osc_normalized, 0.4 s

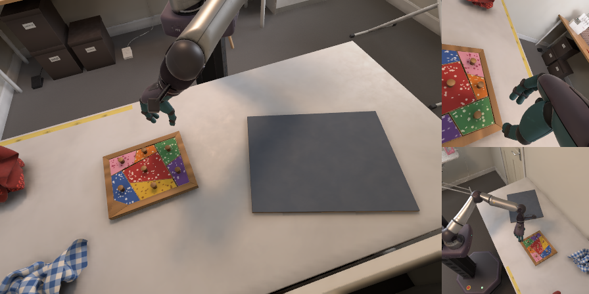R 583 40 110, 0 0 -100, -23 -97 0, 41, tips 15 19 125, 24 75 126, 7 75 125, -10 40 66, -22 39 60. Camera 982 320 614, -53 -17 -83, -17 98 -9

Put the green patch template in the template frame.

[-0.117, -0.010, 0.093, 0.000, 0.000, 0.000, 0.13, 0.000, 0.000, 0.000, 0.000, 0.000, 0.000, 0.000, 0.000, 0.000, 0.000, 0.000, 0.000, 0.000, 0.000, 0.000]
